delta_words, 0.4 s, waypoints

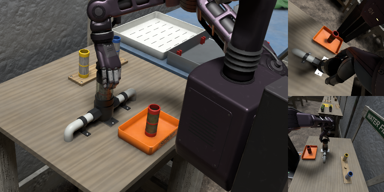R -49 608 1011, -23 94 25, 64 34 -69, 65, tips 13 1 104, 18 77 106, 3 78 105, -11 78 102, -23 79 90. Camera 765, 6 55 83, 99 -11 0

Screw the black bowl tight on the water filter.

R right 0 tipaway 0 close 26t500513500i500490500m500487500r500489500l500490502
